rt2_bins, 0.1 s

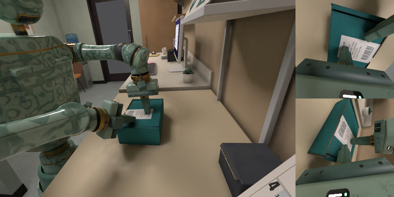R 490 -79 84, 46 76 -47, 24 40 88, 0. L 538 -21 85, 8 0 -100, -100 -2 -8, 0. Base. Camera 650 -503 364, -19 89 -42, 98 17 -9

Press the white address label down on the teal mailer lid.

0 128 128 127 128 128 128 255 128 128 128 128 128 128 255 128 128 128
